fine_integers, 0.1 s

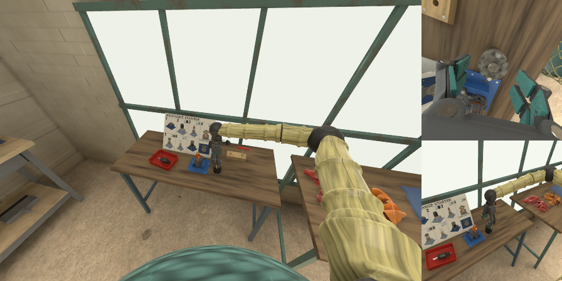R 773 -113 134, 1 -2 -100, -96 28 -1, 82. Camera 135 -10 827, 76 -8 -64, -10 -99 0
77323,-11285,13360,18769,-25092,322,8168

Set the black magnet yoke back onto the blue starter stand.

77066,-12205,12522,18250,-25536,15,8167
